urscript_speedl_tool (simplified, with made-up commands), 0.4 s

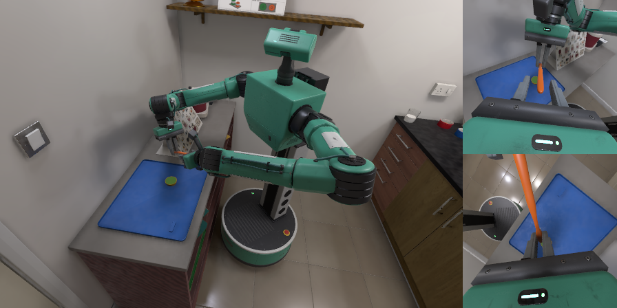R -210 617 757, 21 95 -23, -78 2 -62, 11. L -135 554 661, -55 49 68, 78 0 63, 42. Base. Camera 900, 4 63 77, 100 -7 0

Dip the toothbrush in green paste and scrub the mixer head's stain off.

right: speedl(in_tool([-0.001, 0.000, 0.000, 0.00, 0.00, 0.00]), a=5)
right: rq_move(254)
left: speedl(in_tool([0.000, -0.001, -0.088, 0.00, 0.00, 0.00]), a=5)
left: rq_move(157)
set_base([0.000, 0.000, 0.000])
